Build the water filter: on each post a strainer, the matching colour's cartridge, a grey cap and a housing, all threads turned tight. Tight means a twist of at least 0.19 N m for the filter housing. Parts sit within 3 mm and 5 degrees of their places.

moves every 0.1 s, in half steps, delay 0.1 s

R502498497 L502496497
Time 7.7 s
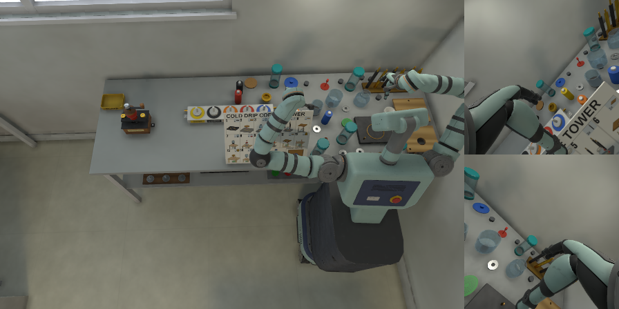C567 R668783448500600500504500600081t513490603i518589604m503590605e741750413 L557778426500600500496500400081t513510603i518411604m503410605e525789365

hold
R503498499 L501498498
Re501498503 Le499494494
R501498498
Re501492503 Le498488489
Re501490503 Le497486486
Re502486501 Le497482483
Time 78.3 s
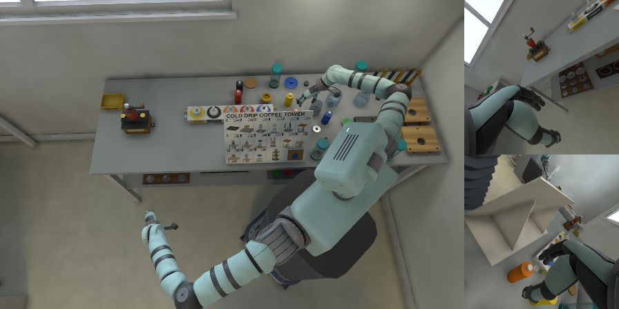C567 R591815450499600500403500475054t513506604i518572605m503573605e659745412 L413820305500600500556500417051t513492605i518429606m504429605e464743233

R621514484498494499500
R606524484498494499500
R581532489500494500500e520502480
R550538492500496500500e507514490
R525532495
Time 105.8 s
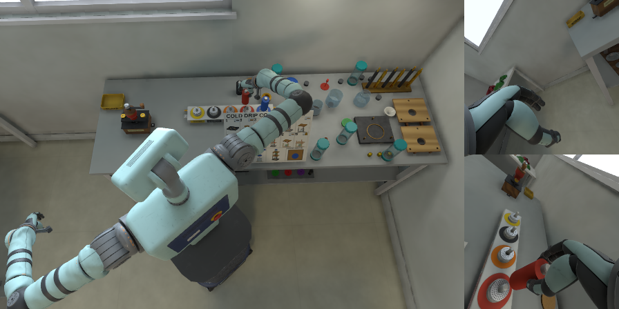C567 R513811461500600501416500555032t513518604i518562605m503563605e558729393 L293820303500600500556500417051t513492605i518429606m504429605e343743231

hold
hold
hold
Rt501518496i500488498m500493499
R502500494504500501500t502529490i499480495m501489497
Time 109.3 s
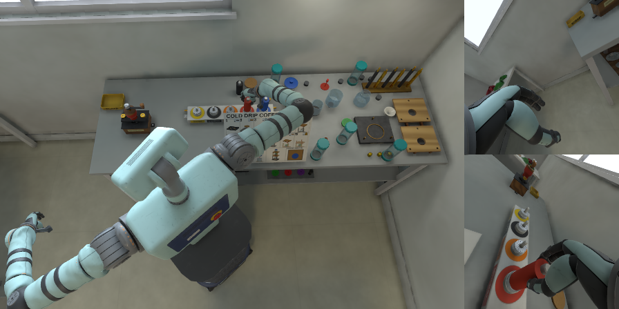C567 R515822457500600503415499553031t513519604i518562605m503562605e560737390 L293820303500600499556499417051t513492605i518429606m504429605e343743231

Rt501517496i499488498m501493499
Rt500506499i500496499m500497499
R502498497t500499500i500501500m499500500
Rt500499500i500501500m499501500
Rt500499500i500502500m500502500
R501498498t500498500i500502500m500502500
Rt500494500i500505500m500505500
Rt500489500i500509500m501510500
R501494498t500492500i499507500m501507500
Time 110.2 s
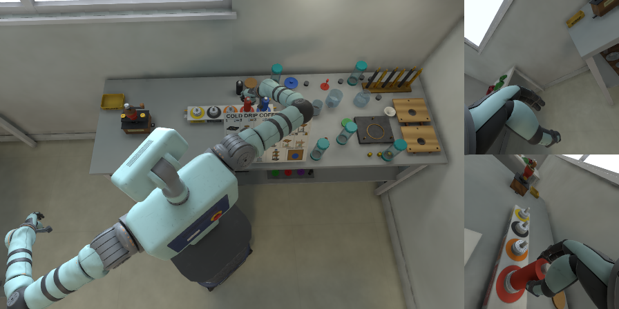C567 R515822457500600503415499553039t512515605i518566605m502566606e560737390 L293820303500600499556500417051t513492605i518429606m504429605e343743231

R501478498i499502500m501503500
R502458501t500498500i499500500
R506442506500504500500
R512430515500510500500
R526424536500526500500
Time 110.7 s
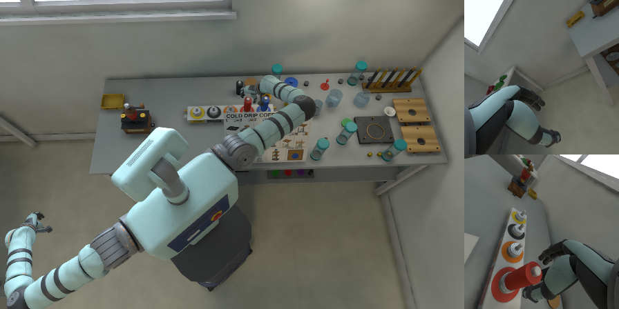C567 R516814457500600503416499554054t512506605i517572605m503573606e560730390 L293820303500600499556500417051t513492605i518429606m504429605e343743231

R539424557500542500500e492444504
R548438565500548500500
R552454563500552500500
R552470556500554500500
R551478550500554500500e470468524
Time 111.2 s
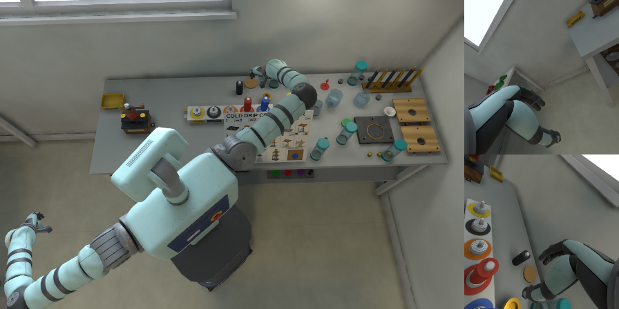C567 R525797470501600502438499578054t512506605i517572605m503573606e557716393 L293820303500600500556500417051t513492605i518429606m504429605e344743231

R544482538501546498500e475478520
R537486527501540498500e480482516
R536490521501538498500
R537490517500538500500
R536492514500540500500
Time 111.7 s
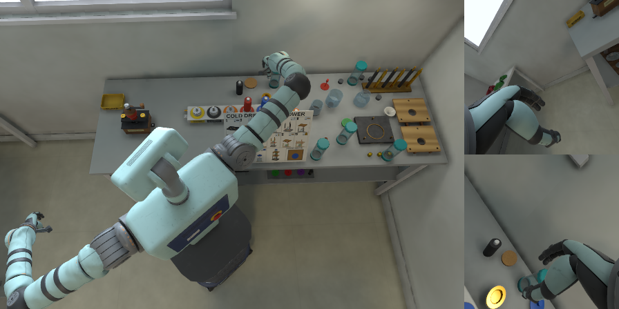C567 R538793482502600501482499598054t512506605i517572605m503573606e551710398 L293820303500600499556500417051t513492605i518429606m504429605e343743231

R538494511500542500500
R541494507500546500500
R544496502500550500500
R544498495502552501500
R544500488500554500500
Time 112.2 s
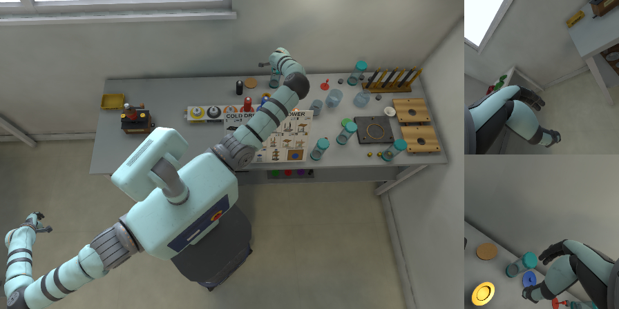C567 R549792485501600500524500597054t512506605i517572605m503573606e551712398 L293820303500600499556500417051t513492605i518429606m504429605e344743231

R543500482500554500500
R543504475500554500500
R541508467500554500500
R541510460500554500500
R541514453500554500500
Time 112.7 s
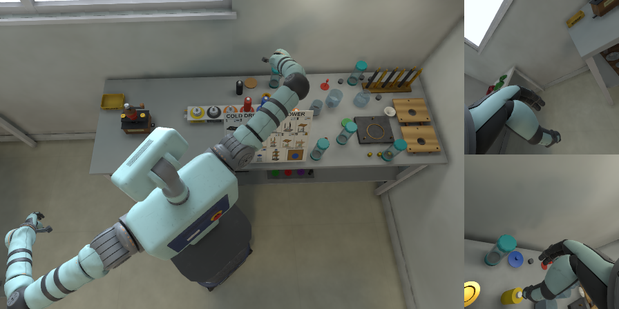C567 R561794480501600500569500573054t512506605i517572605m503573606e551712399 L293820303500600499556500417051t513492605i518429606m504429605e344743231

R541520445500554500500
R538528439500554500500
R538536431500554500500
R537552426500552500500
R532568425500548500500
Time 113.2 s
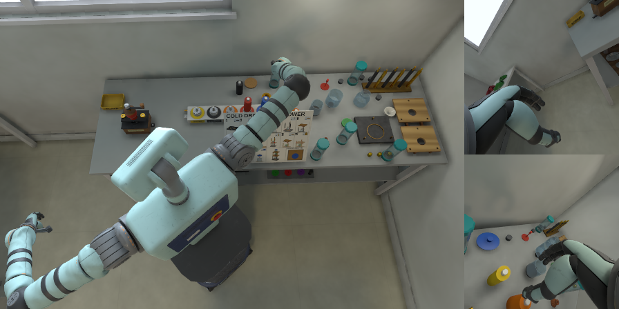C567 R572801464500600500596500529054t512506605i517572605m503573606e552712398 L293820303500600499556500417051t513492605i518429606m504429605e344743231

R524576437500538500500
R517578456500526500500
R509568475500514500500
R503550488500506500500
R501526496
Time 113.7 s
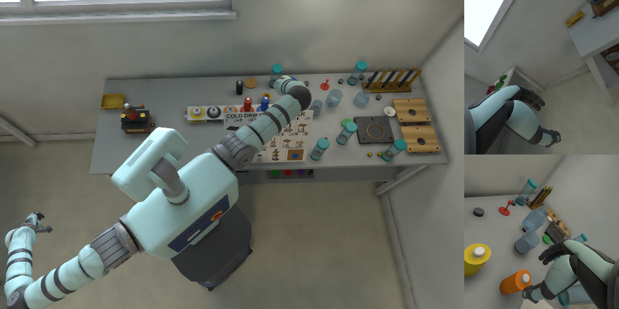C567 R578822450500600500600500498054t512506605i517572605m503573606e555727396 L293820303500600500556500417051t513492605i518429606m504429605e344743231

hold
R499496497
hold
R501500498
R500518500
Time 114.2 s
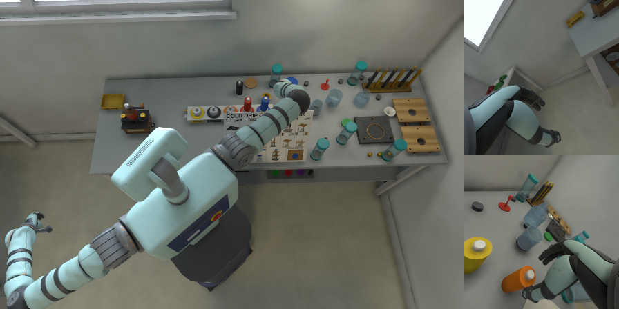C567 R578825449500600500600500497054t512506605i517572605m503573606e556731396 L293820303500600499556500417051t513492605i518429606m504429605e343743231

R500538500t500503500i500498500m500497500
R500542500i500499500m500499499
R501536498t501507500i500496500m500497499
R501522498t500504500m500495500
R501508498t500508500i500491500m500490500
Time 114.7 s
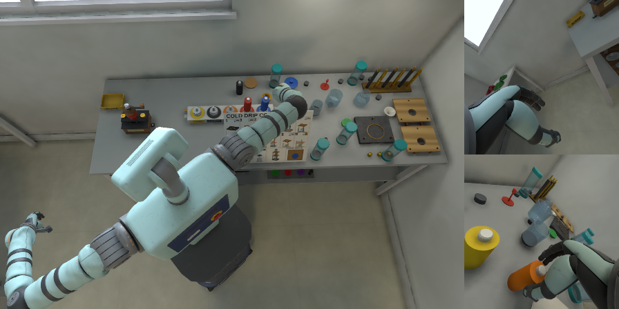C567 R578835450500600500600500497049t513509605i517571606m503571605e555740395 L293820303500600499556500417051t513492605i518429606m504429605e343743231

R501500498t500510500i500488500m500488500
Rt500503500i500498500m500499500
Rt500507498i500497499m500500499
Rt501513497i500494498m500499499
Rt501514497i500492498m500497499
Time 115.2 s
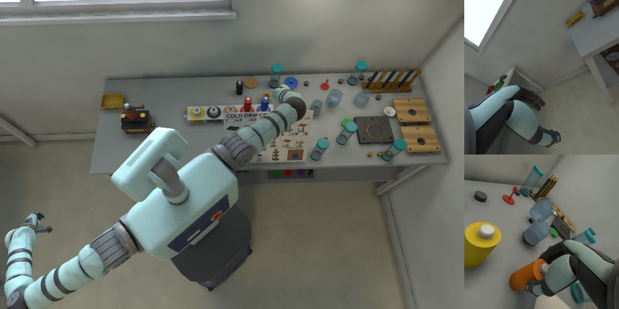C567 R578836449500600500600500497035t513516605i517564606m503563605e554742395 L293820303500600499556500417051t513492605i518429606m504429605e344743231

R500494500t501514497i500489498m500494499
R498482499
R498464499
R500442500
R496422502500498500500
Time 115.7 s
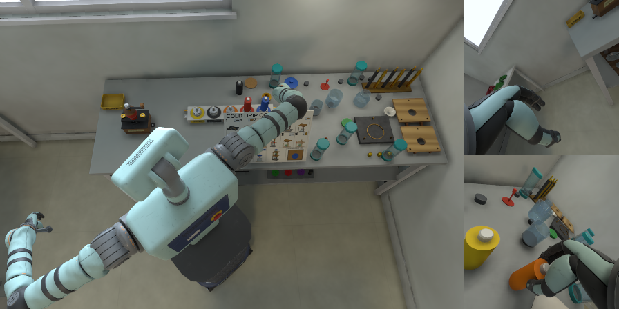C567 R578834450500600500600500497032t513518604i518563605m503562605e555738396 L293820303500600499556500417051t513492605i518429606m504429605e343743231

R486400510500492500500
R474384519500484500500
R457384529498476499500
R441392538497468501500
R425408544499460502500
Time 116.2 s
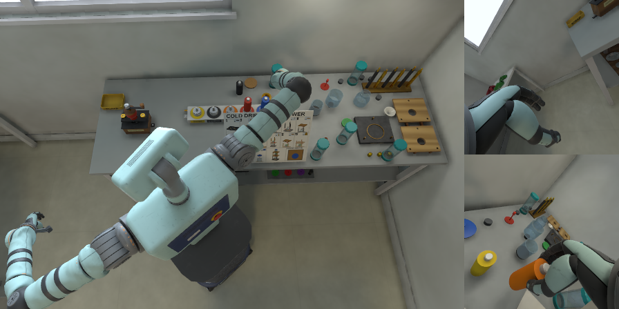C567 R573809453501600501600499506032t513517604i518562605m503562605e552712398 L293820303500600499556500417051t513492605i518429606m504429605e344743231

R412424547499452502500
R403442542499448502500
R399458534500444500500
R398474524500444500500
R396484516501444503500
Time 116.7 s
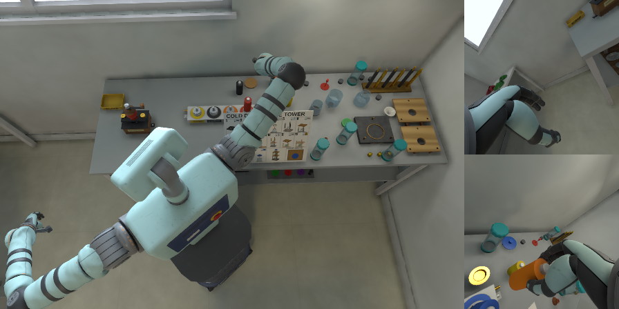C567 R547788466501600500585499553032t513517604i518562605m503562605e544697398 L293820303500600499556499417051t513492605i518429606m504429605e343743231

R394492505501444503500
R395498493500444500500
R392508482499444502500
R392520475501444503500
R396536465501446503500
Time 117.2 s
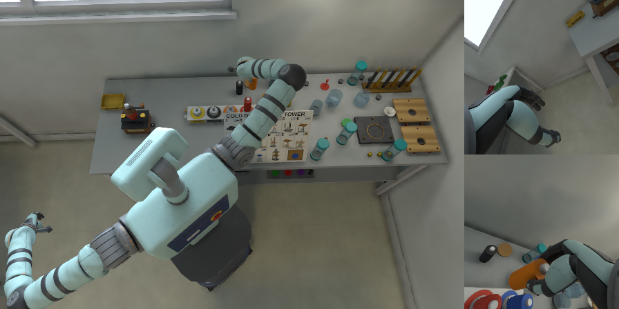C567 R517787467501600500546500589032t513517604i518562605m503562605e546701399 L293820303500600499556499417051t513492605i518429606m504429605e343743231

R404554461501450503500
R425570465501460503500
R448578473501472503500
R470570483499486502500
R488554490499494502500
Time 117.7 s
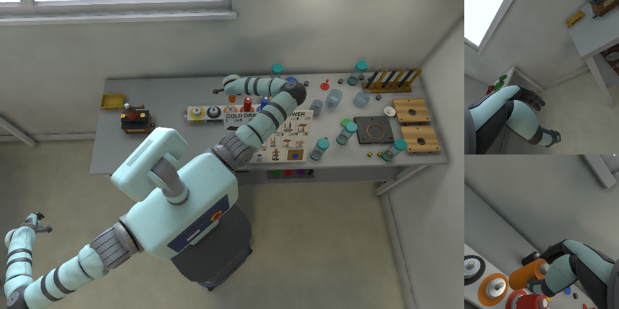C567 R495801459501600500508500600032t513517604i518562605m503562605e551728400 L293820303500600499556500417051t513492605i518429606m504429605e343743231

R497528493
R501508496
hold
R501496498
Rt502518496i499488497m501493498
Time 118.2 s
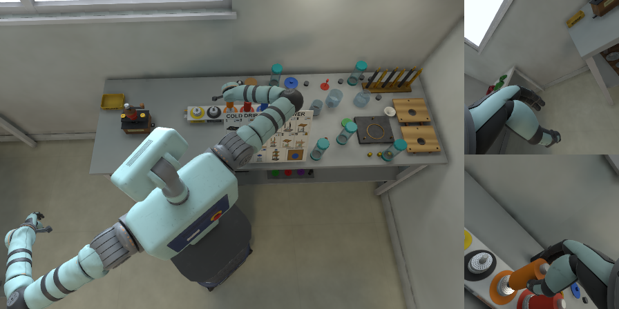C567 R492811457500600500503500600032t513517604i518562605m503562605e551736400 L293820303500600499556500417051t513492605i518429606m504429605e344743231

R501500498504500498500t503529490i499480495m501489497
R501504496505500496500t504536485i499476492m501487495
R501506496502500497500i499476492
R502506497t504537484i499475491m500486495
R502508497
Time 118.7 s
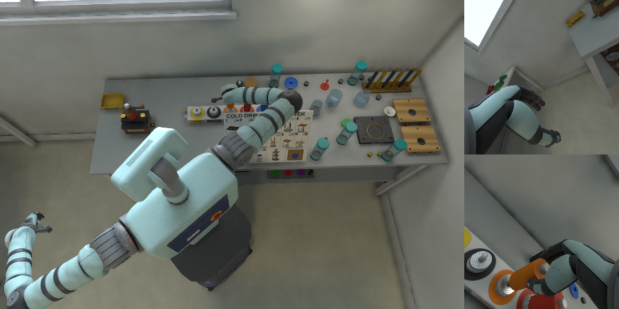C567 R492813457502600502503498600031t513518604i517562605m504561605e551738400 L293820303500600499556500417051t513492605i518429606m504429605e343743231

R501508498
R501506498
R501506498
R501508498
R501508498
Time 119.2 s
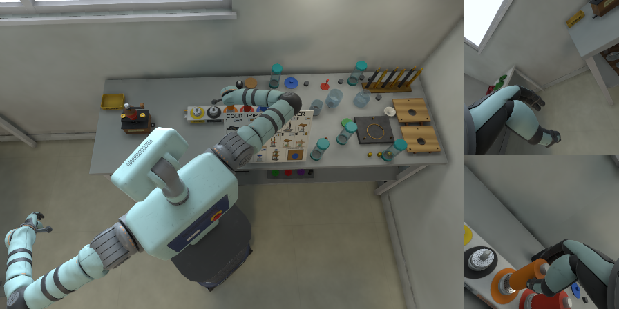C567 R492816457502600502503498600031t513518604i516562605m503561605e550741400 L293820303500600499556500417051t513492605i518429606m504429605e343743231

R501510498
R503514499
R504518501
R504520501
R503520499
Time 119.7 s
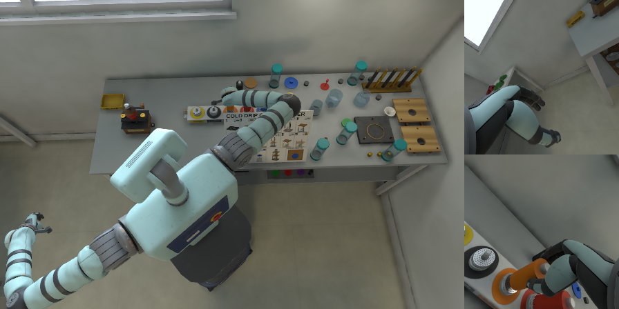C567 R492817456502600503503497600030t513518604i516562605m503561604e550743400 L292820302500600500556500417051t513492605i518429606m504429605e344743231

R504522501
R506524499t502537484m501487496
R506524499
R504524501
R504522501
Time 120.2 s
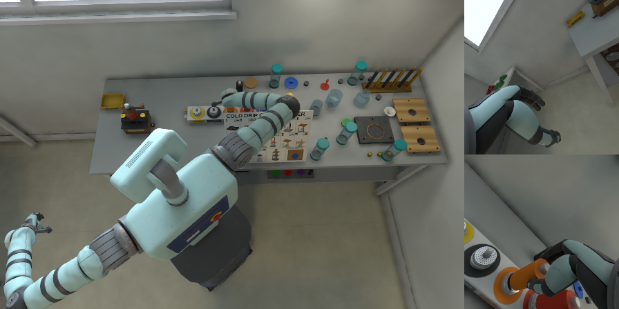C567 R492820456502600503503497600030t513518604i516562605m503561604e550745399 L293820302500600500556500417051t513492605i518429606m504429605e344743231

R506522499
R506524499
hold
Rt505537484
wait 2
R503502499t504532488i501478494m501489497
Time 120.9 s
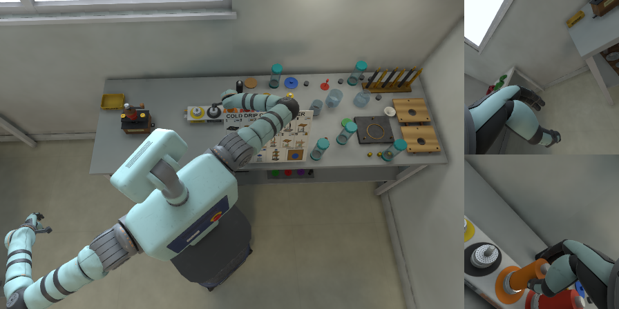C567 R492822456502600503503497600030t512519604i516562605m503561605e549747399 L293820302500600500556500417051t513492605i518429606m504429605e344743231

R503494499t503529490i501481495m501490498
R503494499t502526492i500482496m501491498
Rt502524493i499484496
Rt502523493i499485496m501492497
Rt502522494m500492498
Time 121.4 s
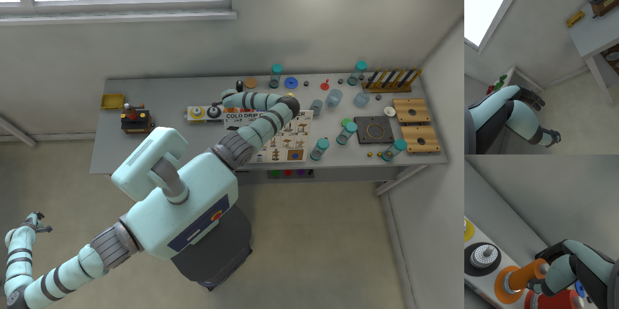C567 R492821457502600502503498600031t513518604i518562605m503562605e550746399 L293820303500600499556499417051t513492605i518429606m504429605e343743231

Rt501516496i499489498m500494498
Rt500506499i500496499m500498499
R501498498t500499500i500501500m500501500
Rt500499500i500501500m500501500
Rt500499500i500502500m500502500
Rt500498500i500502500m500502500
Rt500494500i500505500m500505500
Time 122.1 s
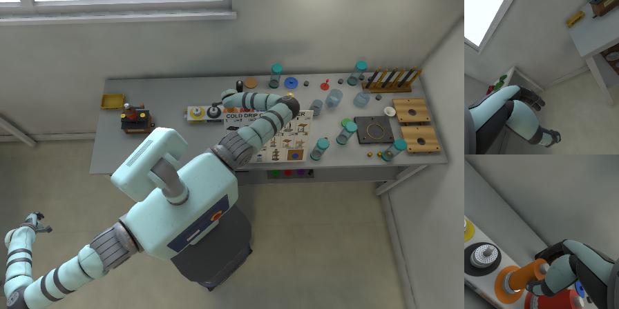C567 R492821457502600502503498600036t513515605i518565605m503564605e550746399 L293820303500600499556500417051t513492605i518429606m504429605e344743231

Rt500490500i500509500m500509500
R503494499t500492500i500506500m500506500
R501478498t500496500i500502500
R503460499t500498500i500501500m500501500
R504448508m500501500
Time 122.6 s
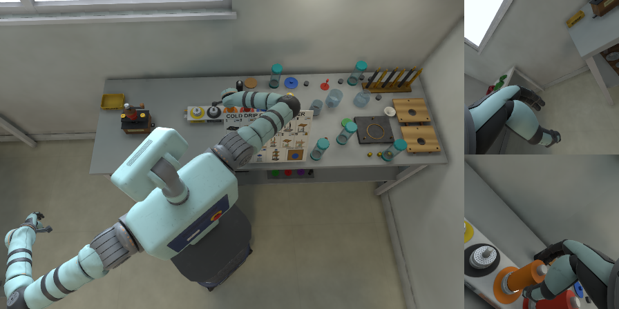C567 R492820457502600502503498600052t513507605i518572605m503572605e550745399 L293820303500600499556500417051t513492605i518429606m504429605e343743231

R509442523
R518450553
R527464580499500502500
R532484593
R535500597499500502500
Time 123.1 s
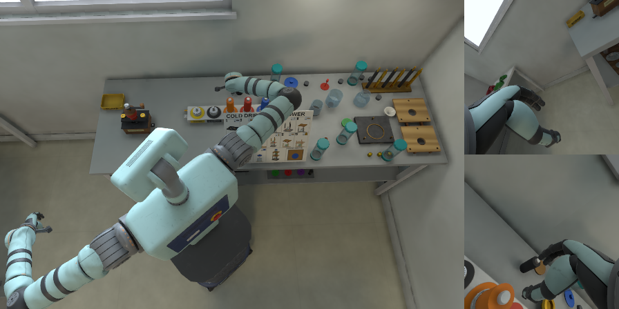C567 R496807468502600501503499600054t512506605i518573605m503572605e549735402 L293820303500600500556500417051t513492605i518429606m504429605e344743231

R533520591
R532538583501500503500
R523556563
R515566539
R507558519
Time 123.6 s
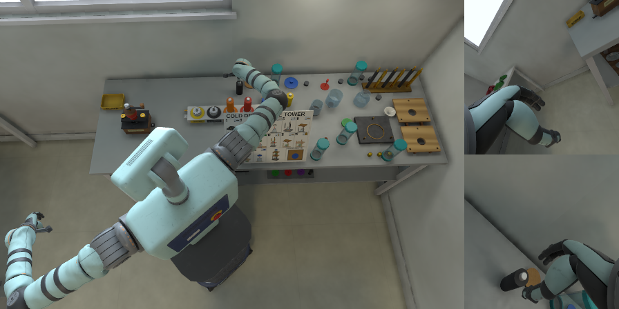C567 R504817493499600499503501600054t512506605i518573605m503572605e539748407 L293820303500600499556500417051t513492605i518429606m504429605e344743231

R503546507
R503526499
hold
hold
hold
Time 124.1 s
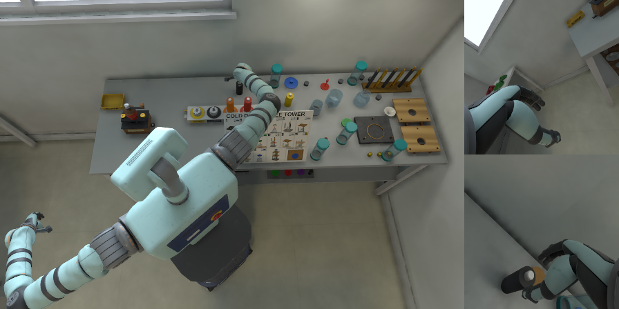C567 R505825494500600500503500600054t512506605i518573605m503572605e534755408 L293820303500600499556500417051t513492605i518429606m504429605e344743231

R498520499
R498540499t500502500i499497500m500497500
R501542498t500503500i499498500m500499500
R501536498t500508500i500496500m500498500
R501524498t500504500i500496500m500496500
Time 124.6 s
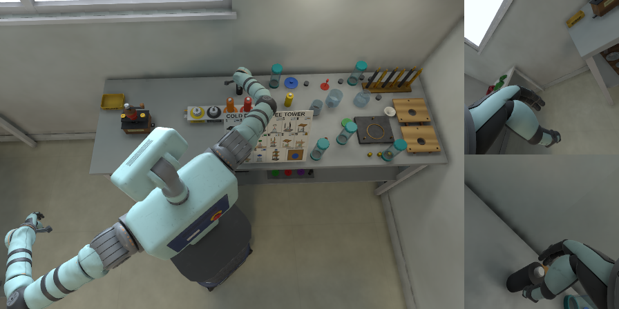C567 R505834494500600500503500600051t513508605i517571605m503571605e530759408 L293820303500600499556500417051t513492605i518429606m504429605e344743231

R501510498t500508500i500491500m500490500
Rt500511500i500488500m500488500
Rt500502500i500498500m501500500
Rt501508498i500496499m500500499
Rt501513497i500493498m500498498
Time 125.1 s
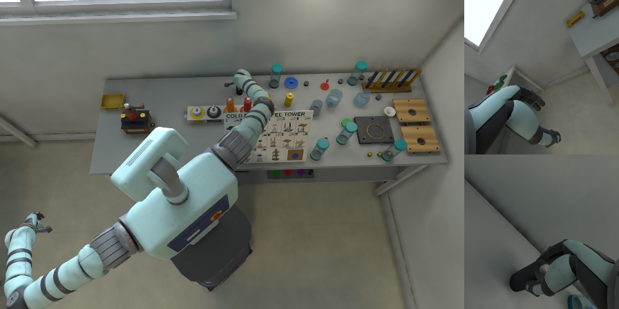C567 R505836494500600500503500600035t513515605i518562606m503562606e528761408 L293820303500600499556500417051t513492605i518429606m504429605e344743231

Rt501514497i500491498m500496499
R501494498t500512498m500495499
R501480498i499491498
R501464498
R497446493t501512498
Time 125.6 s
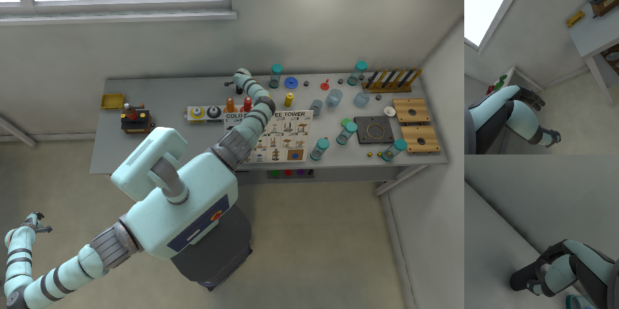C567 R505834495500600500503500600033t512517604i518562605m503563605e529760408 L293820303500600499556500417051t513492605i518429606m504429605e344743231

R492430487
R475420469t501515497i500490498m501495499e542446499
R455418449
R438436431
R428458417497498501500
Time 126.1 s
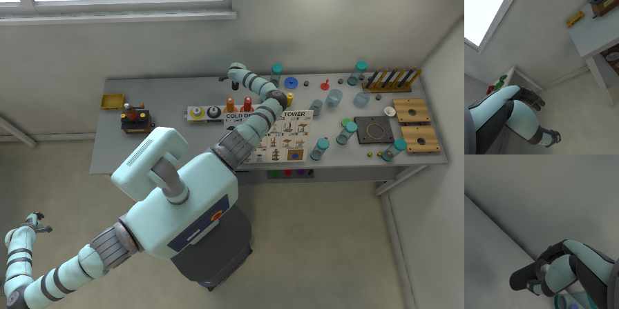C567 R497815486500600501503499600032t512517604i518562605m504563605e539748407 L293820303500600499556500417051t513492605i518429606m504429605e344743231

R423476414497490501500
R423488414499484502500
R428496420499482502500
R436498427497484501500
R449498443497488501500
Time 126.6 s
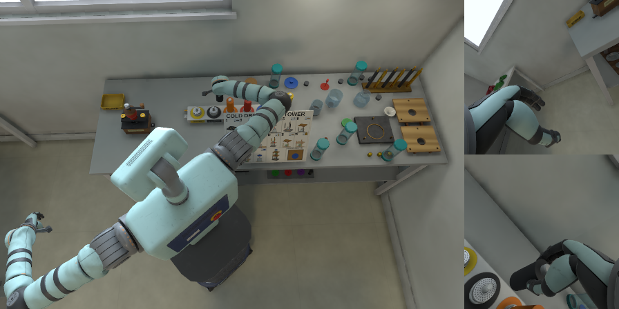C567 R478811466500600501493499600032t512517604i518562605m504563605e542747405 L293820303500600499556500417051t513492605i518429606m504429605e344743231

R464498460500490500500
R482498476
hold
hold
R503498499499500502500t502514497
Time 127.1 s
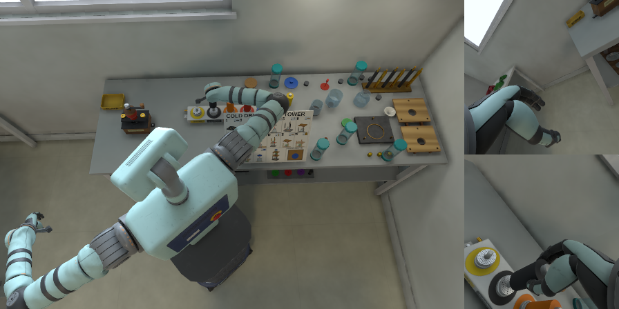C567 R470811456501600501486499599032t512517604i518562605m504563605e541750405 L293820303500600499556500417051t513492605i518429606m504429605e344743231

hold
hold
Rt502519496i499488498m500494499
R498500496502500497500t503530489i499480494m500490497
R494504494503500495500t504537485i499476492m500487496
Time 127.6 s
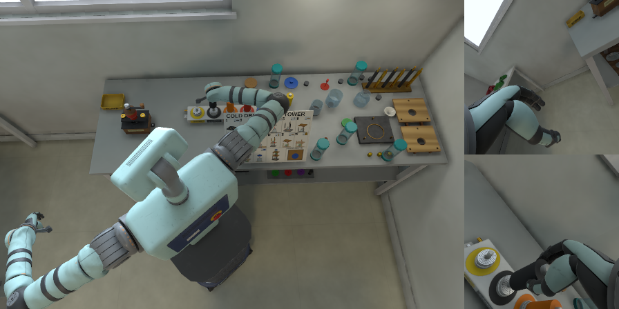C567 R470811456500600500486500599032t513518604i518561605m504562605e541750405 L293820303500600499556500417051t513492605i518429606m504429605e344743231

R496506495
R501506498t504537484i498474491m501485495
R504508498
R502508497
R501508498
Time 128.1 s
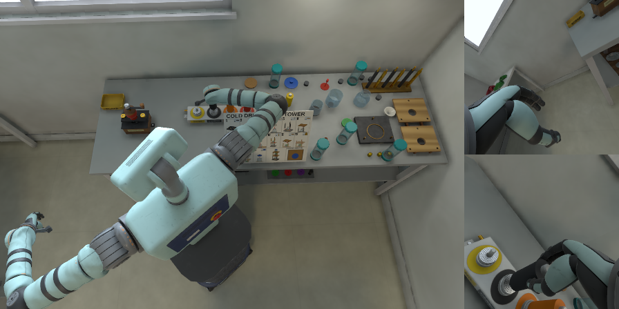C567 R469814456502600502486499599030t513518605i517561605m503562605e540752405 L293820303500600499556500417051t513492605i518429606m504429605e344743231

R503508499
R503508499
R501508498
R501508498
R503512499
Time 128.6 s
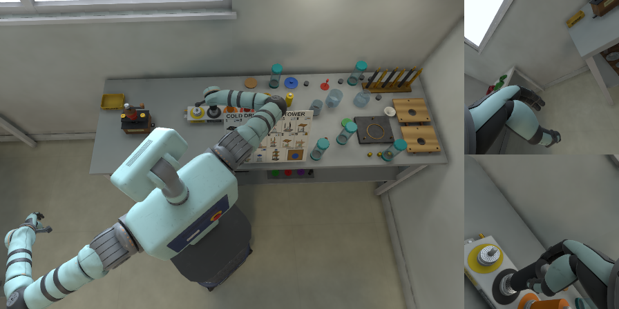C567 R469816456502600502486498599030t513518605i516561605m503562605e539754405 L293820302500600500556500417051t513492605i518429606m504429605e344743231

R503516499
R503518499500500500500
R504520501
R506522499
R506522499
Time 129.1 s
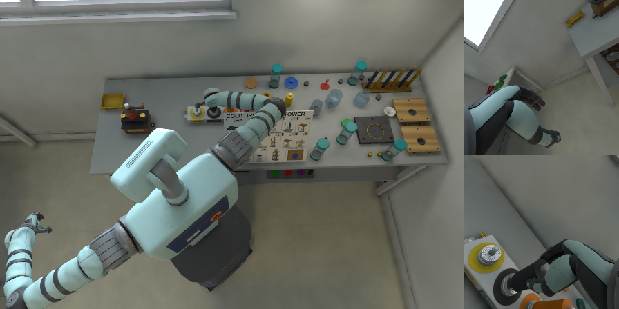C567 R469818456502600503486498599030t513518605i516561605m503562605e538755404 L292820302500600500556500417051t513492605i518429606m504429605e344743231

R504520501
R503520499
R503522499
R504522501
R506522499
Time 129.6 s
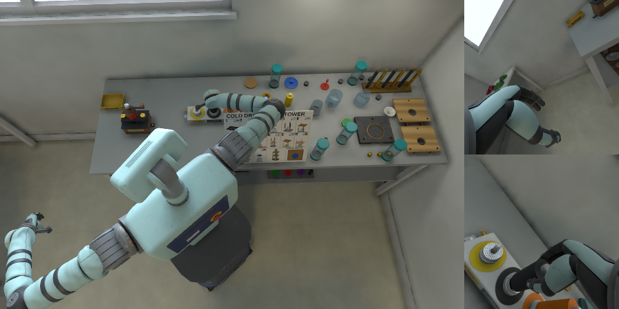C567 R469821456502600503486498599030t513518605i516561605m503562605e538757404 L293820302500600500556500417051t513492605i518429606m504429605e344743231

Rt502537483m500487496
Rt504537483
hold
hold
R503502499t504534486i501476492
R503492499t503530489i501479494m502489497
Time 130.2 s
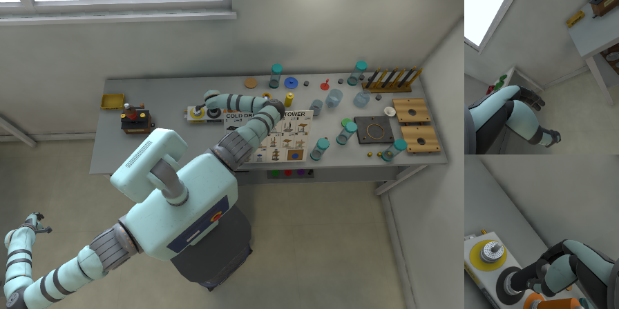C567 R469822456502600503486497599030t513519604i516561605m502562605e538758404 L292820302500600500556500417051t513492605i518429606m504429605e344743231

R503492499t502527491i500481495
Rt501525492i499483495m501490497
Rt501524493i499484496m501491498
Rt501523493i499485496
Rt501517496i499489498m500494499
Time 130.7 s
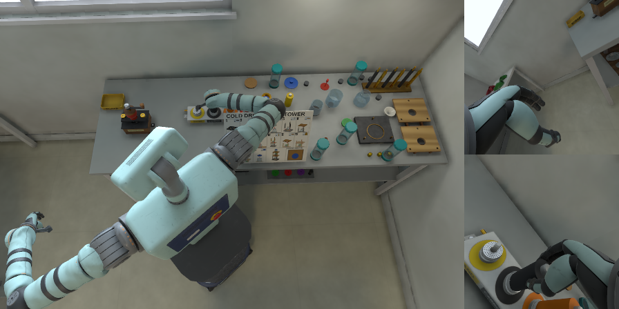C567 R469821456502600502486498599031t514518604i518561605m503562605e538757404 L293820303500600499556499417051t513492605i518429606m504429605e344743231

R501496498t500506499i500496499m500498499
Rt500499500i500501500m500500499
Rt500499500i500501500m500501500
R501498498t500499500i500502500m500502500
Rt500498500i500502500m500502500
Rt500494500i500505500m500506500
Rt500490500i500509500m500510500
R501494498t500492500i500506500m500507500
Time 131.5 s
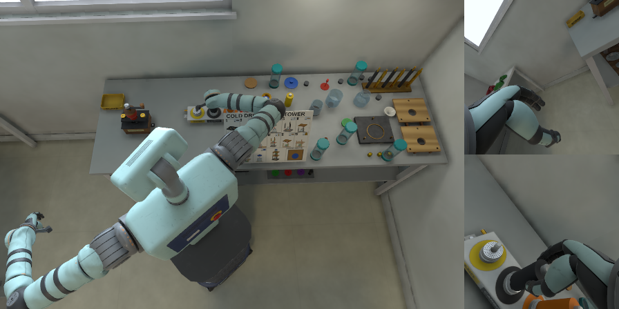C567 R469821456502600502486498599039t513514605i518565605m503566605e538757404 L293820303500600500556500417051t513492605i518429606m504429605e344743231

R501478498t499496500m500502500
R504460501t499498500i500502500m501500500
R513444509e514454512
R528438519m500501500
R559450541
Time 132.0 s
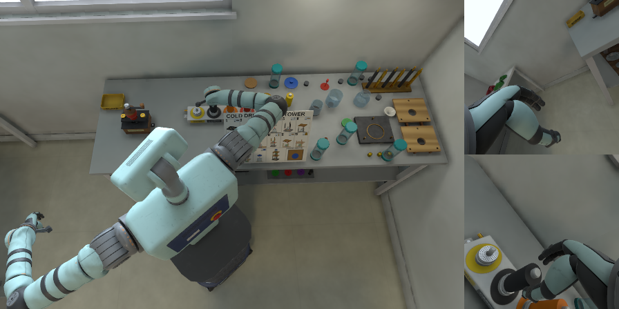C567 R470816456502600502486498599054t513506605i518572606m503572605e540751405 L293820303500600499556500417051t513492605i518429606m504429605e344743231

R589468561
R606484565
R614494560
R618498553500502500500
R619498545500508500500
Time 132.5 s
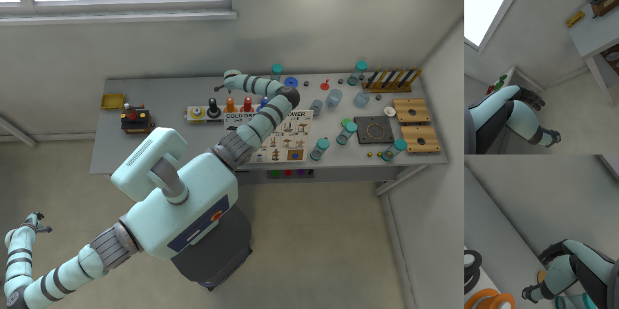C567 R494806472502600502486499599055t512505605i518573606m503573605e549734403 L293820303500600500556500417051t513492605i518429606m504429605e344743231

R617498533500526500500
R613498524500544500500
R614502515500554500500
R617504507500558500500
R618508499500558500500
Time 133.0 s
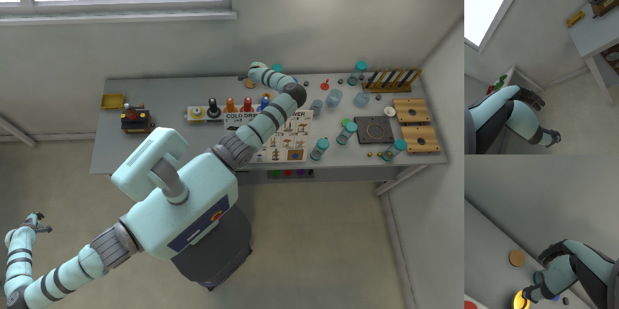C567 R523807480501600501510499600055t512505605i518573606m503573605e552727400 L293820303500600500556500417051t513492605i518429606m504429605e343743231

R618514491500558500500
R619524482500558500500
R617534474500556500500
R601544473500548500500
R581552474500538500500
